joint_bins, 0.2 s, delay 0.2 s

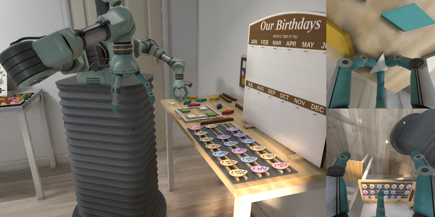R joints 99 81 -71 139 -118 136 101, 276 -353 258, 0 0 -100, 0 100 0, 142, tips 0 -82 147, 71 41 147, -71 41 147. L joints 85 101 -114 114 -123 74 -85, 245 540 5, 0 0 -100, 16 -99 0, 24, tips 0 20 133, 17 -10 133, -17 -10 133. Torso joints 317. Base. Camera 604 -1030 468, -28 91 -31, 96 28 -4

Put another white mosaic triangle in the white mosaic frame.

128 128 128 128 128 128 128 255 128 128 128 128 128 128 128 128 128 129 131 137 133 127 139 125 39 128 128 128 128 128 128 127 127 127 128 128 128 128
